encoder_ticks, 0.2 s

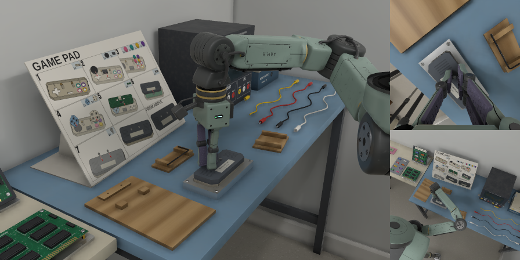R joints 62 97 -75 128 -75 97 12, 588 19 53, 0 0 -100, 83 -56 0, 11. Torso joints 570. Base. Camera 152 703 487, 52 -75 -41, -82 -57 0
2754,3155,1198,3504,1197,3155,2187,11,570,0,0,2048

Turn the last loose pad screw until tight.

2754,3152,1201,3512,1198,3157,1842,11,570,0,0,2048
